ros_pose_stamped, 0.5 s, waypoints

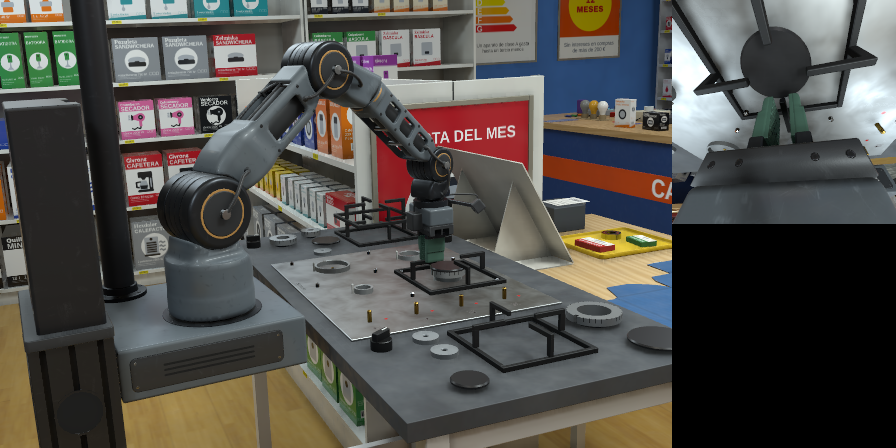R 558 141 62, 0 0 -100, -8 -100 0, 16. Base. Camera -214 -1127 470, 39 89 -22, 91 -41 -5
pose: {position: {x: 0.5581, y: 0.1413, z: 0.0616}, orientation: {x: 0.999, y: -0.040, z: 0.000, w: 0.001}}
gripper: {position: 0.0157}
base: {forward: 0.0000, left: 0.0000, turn_left: 0.000}

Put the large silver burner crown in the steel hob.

pose: {position: {x: 0.5576, y: 0.1413, z: 0.0946}, orientation: {x: 0.999, y: -0.039, z: -0.003, w: -0.002}}
